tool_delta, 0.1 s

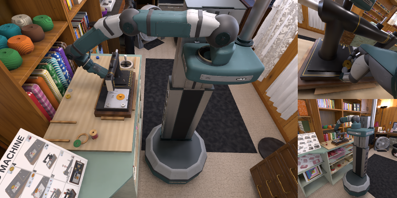R -220 652 711, 19 96 21, 87 -7 -48, 16, tips 18 26 107, 17 68 108, 6 45 69. Base. Camera 1606, 2 75 66, 100 -2 0

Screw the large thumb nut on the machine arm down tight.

R500500500500500500501t491500499i509500500m500500500 B500500500
